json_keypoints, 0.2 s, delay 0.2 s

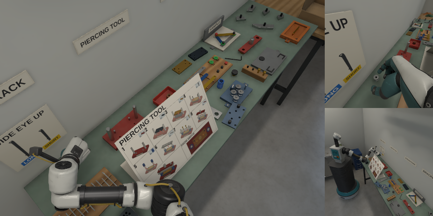R 440 -688 142, 52 -31 -80, -52 -85 -1, 23, tips 15 20 124, 15 73 125, 6 43 74, -10 40 66, -21 39 59. Base. Camera 118 -287 917, -4 -58 -82, -99 11 -2
{"arm": {"points": [378.2, -650.5, 238.2, 451.2, -669.1, 142.4, 428.8, -705.9, 142.2], "thumb": [15.0, 20.2, 124.4], "index": [15.2, 73.3, 125.0], "middle": [6.3, 43.4, 74.1], "ring": [-9.8, 39.9, 66.1], "little": [-21.0, 38.5, 59.1]}, "base": [0.0, 0.0, 0.000]}

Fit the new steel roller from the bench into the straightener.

{"arm": {"points": [365.5, -671.7, 182.8, 433.3, -703.9, 86.6, 404.1, -736.2, 86.7], "thumb": [15.0, 20.3, 124.4], "index": [15.1, 73.4, 125.5], "middle": [6.2, 43.2, 74.4], "ring": [-9.9, 39.9, 65.6], "little": [-20.6, 38.6, 59.1]}, "base": [-0.1, -0.1, 0.000]}
